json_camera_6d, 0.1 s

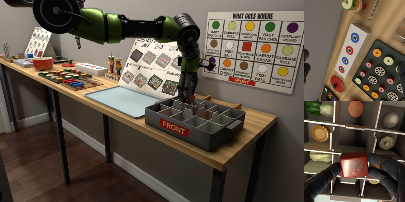R 130 -20 798, -1 94 34, -52 29 -80, 36, tips 0 -27 146, 12 26 147, -12 27 147. L -390 -373 1336, 16 61 77, -37 76 -53, 126, tips 0 75 145, 12 -74 147, -12 -74 147. Base. Camera 369, 1 -94 -35
{"right": {"position": [0.130, -0.020, 0.798], "rotation": [0.852, 0.192, -0.486, -0.523, 0.287, -0.803], "gripper": 0.036, "thumb": [0.000, -0.027, 0.146], "index": [0.012, 0.026, 0.147], "middle": [-0.012, 0.027, 0.147]}, "left": {"position": [-0.390, -0.373, 1.336], "rotation": [0.916, 0.204, -0.346, -0.370, 0.763, -0.530], "gripper": 0.126, "thumb": [0.000, 0.075, 0.145], "index": [0.012, -0.074, 0.147], "middle": [-0.012, -0.074, 0.147]}, "base": [0.000, 0.000, 0.000]}

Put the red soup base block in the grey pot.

{"right": {"position": [0.148, -0.011, 0.789], "rotation": [0.740, 0.242, -0.627, -0.672, 0.244, -0.699], "gripper": 0.021, "thumb": [0.000, -0.020, 0.144], "index": [0.012, 0.020, 0.146], "middle": [-0.012, 0.023, 0.147]}, "left": {"position": [-0.390, -0.372, 1.336], "rotation": [0.916, 0.204, -0.346, -0.370, 0.763, -0.530], "gripper": 0.126, "thumb": [0.000, 0.075, 0.145], "index": [0.012, -0.074, 0.147], "middle": [-0.012, -0.074, 0.147]}, "base": [0.000, 0.000, 0.000]}
